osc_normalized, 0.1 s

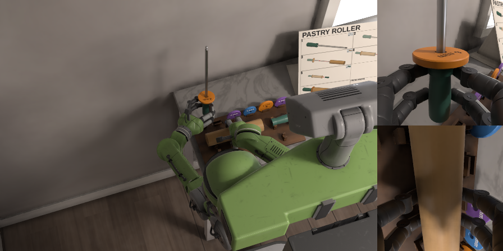R 516 8 41, 54 -4 -84, 84 -1 54, 41, tips 18 -28 145, 18 28 146, -18 29 146, -18 -28 146. L 615 88 133, 65 -74 -16, -74 -67 8, 22, tips 18 19 145, 18 -19 146, -18 -19 146, -18 19 146. Base. Camera -333 400 1710, 48 -12 -87, -30 -95 -3

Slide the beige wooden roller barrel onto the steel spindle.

[-0.005, -0.052, 0.060, 0.014, -0.003, -0.011, 0.59, 0.000, 0.000, 0.000, 0.000, 0.000, 0.000, 0.000, 0.000, 0.000, 0.000, 0.000, 0.000, 0.000, 0.000, 0.000, 0.000, 0.000, 0.000, 0.88, 0.000, 0.000, 0.000, 0.000, 0.000, 0.000, 0.000, 0.000, 0.000, 0.000, 0.000, 0.000, 0.000, 0.000, 0.000]
